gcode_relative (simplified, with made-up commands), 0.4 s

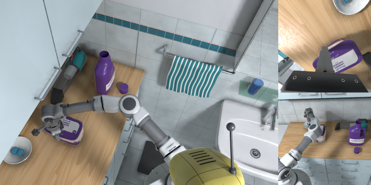R 506 396 121, 0 1 -100, 100 4 0, 0. Camera -150 408 1388, 47 -33 -82, -47 -88 8

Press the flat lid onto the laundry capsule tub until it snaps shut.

G91 G1 X7.7 Y-7.7 Z1.1 A0.0 B0.0 C0.0 S0.5
